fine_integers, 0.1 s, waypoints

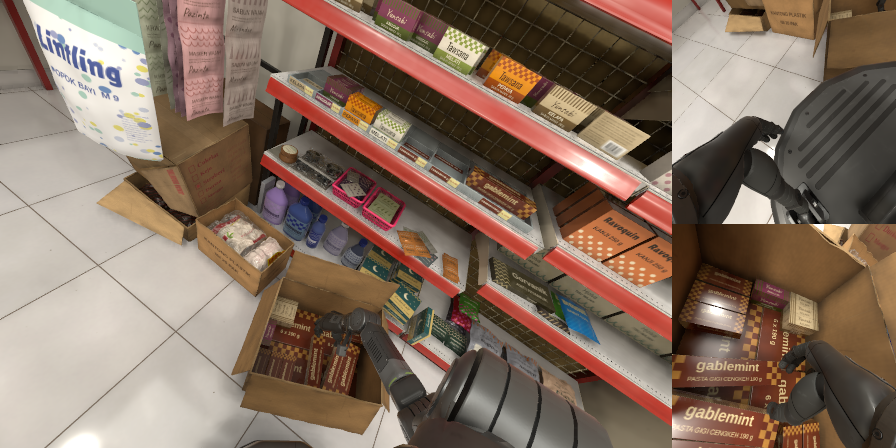R 286 -469 181, -28 -5 -96, 94 18 -29, 53, tips 15 13 125, 24 81 126, 6 81 126, -10 40 66, -21 39 59. L 170 131 304, -35 -13 -93, -91 28 31, 96, tips 15 12 123, 21 -106 124, 4 -106 125, -13 -107 122, -28 -104 102. Base. Head -48 29. Camera 285 -69 1050, 30 -65 -70, -66 -67 34
28558,-46941,18127,-18666,-22656,3344,5323,1517,1254,12468,2376,8059,12577,642,8095,12558,-979,4041,6625,-2103,3925,5935,17000,13081,30434,16793,-22016,-1602,9600,1507,1204,12307,2109,-10570,12422,399,-10624,12529,-1253,-10688,12155,-2814,-10440,10220,0,0,0,-8394,4982

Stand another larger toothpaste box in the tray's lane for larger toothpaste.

27780,-44521,18732,-16494,-25136,2163,5273,1522,1333,12466,2409,8011,12582,639,8108,12559,-991,4061,6588,-2136,3897,5888,16988,13089,30457,16790,-22012,-1604,9600,1505,1202,12308,2110,-10567,12423,399,-10620,12530,-1254,-10690,12154,-2814,-10437,10222,-54,-77,2,-8336,5006
